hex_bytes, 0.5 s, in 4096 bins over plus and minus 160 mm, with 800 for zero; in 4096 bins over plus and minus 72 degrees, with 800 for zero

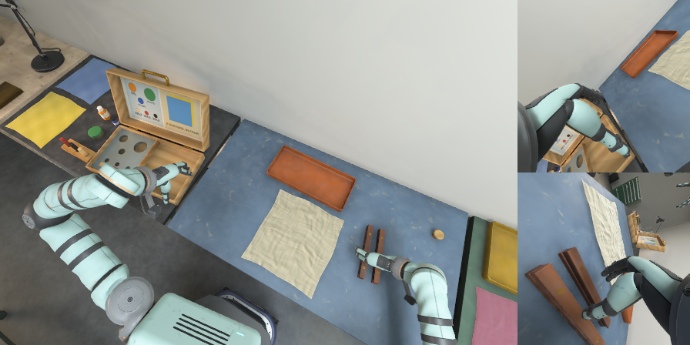R 366 867 134, 14 91 40, -94 0 33, 64, tips 13 0 105, 18 77 106, 3 76 106. L -229 603 274, 0 100 0, -49 0 -87, 81, tips 13 10 103, 18 -89 104, 3 -90 105. Base. Camera 910, -1 89 46, 100 1 0

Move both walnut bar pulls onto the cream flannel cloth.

74F74587080B9007F60007F47C97EF7F983080580C8358068007FC801800800800000800800800800800800800800800800800800
